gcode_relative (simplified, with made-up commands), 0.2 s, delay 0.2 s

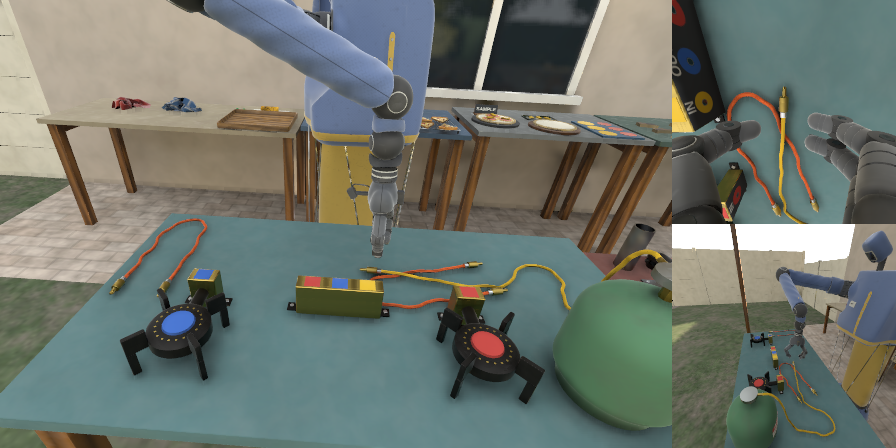R 622 -11 82, 10 3 -99, -97 24 -9, 56, tips 0 -40 165, 15 38 166, -15 38 166. Base. Camera 1338 -171 575, -86 6 -51, 4 100 4

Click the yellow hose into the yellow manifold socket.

G91 G1 X-2.7 Y-1.7 Z-0.3 A-0.1 B1.9 C-1.4 S55.8
